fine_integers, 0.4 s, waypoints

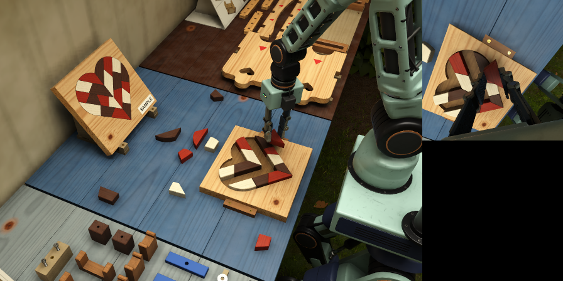R 318 -101 889, 0 -1 -100, -71 -70 0, 31. Base. Camera 138 769 1735, 28 -64 -71, -91 -41 1
31781,-10119,88900,28936,-12107,71,3069,0,0,0

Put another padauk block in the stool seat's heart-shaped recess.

31578,-3311,88263,29103,-11973,16,2491,-8,7,0
